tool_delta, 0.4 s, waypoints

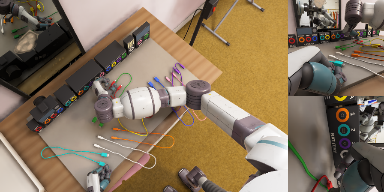R -184 1058 423, 44 64 63, -81 -3 59, 14, tips 21 34 153, 23 82 155, 9 54 93. L -186 1100 -29, 33 80 50, 54 27 -79, 0, tips 48 -78 126, 30 -53 80, 8 -50 80. Base. Camera 1095, 0 95 31, 100 0 0

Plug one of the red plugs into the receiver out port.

R503495501500500500501t500500500i499500500m500500500 L496504508499503498500t499499499i500500500m501501501 B500500500
